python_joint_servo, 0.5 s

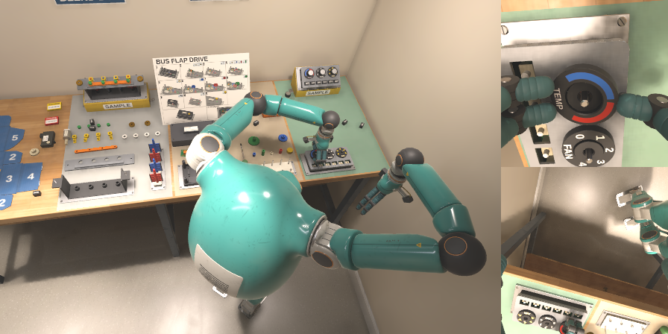R joints 2 132 20 126 -49 75 62, 290 -301 245, 0 0 -100, -93 36 0, 126, tips 0 -75 146, 12 74 147, -12 74 147. L joints 87 26 -71 80 -98 88 110, 475 -10 45, 0 0 -100, 77 63 0, 44, tips 0 32 129, 12 -30 130, -12 -29 131. Torso joints 485. Base. Camera -443 -192 1217, 49 26 -83, 58 -81 8
right.servo_j([0.040, 2.311, 0.343, 2.206, -0.851, 1.304, 1.083])
right.gripper.move(0.126)
right.move_thumb(0.000, -0.075, 0.146)
right.move_index(0.012, 0.074, 0.147)
right.move_middle(-0.012, 0.074, 0.147)
left.servo_j([1.514, 0.453, -1.244, 1.389, -1.709, 1.543, 1.913])
left.gripper.move(0.044)
left.move_thumb(0.000, 0.032, 0.129)
left.move_index(0.012, -0.030, 0.130)
left.move_middle(-0.012, -0.029, 0.131)
torso.move(0.485)
base.move(0.000, 0.000, 0.000)

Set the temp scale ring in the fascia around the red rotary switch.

right.servo_j([0.039, 2.311, 0.344, 2.206, -0.851, 1.303, 1.083])
left.servo_j([1.508, 0.450, -1.248, 1.385, -1.714, 1.537, 1.912])
left.gripper.move(0.029)
left.move_thumb(0.000, 0.029, 0.128)
left.move_index(0.012, -0.026, 0.129)
left.move_middle(-0.012, -0.027, 0.131)
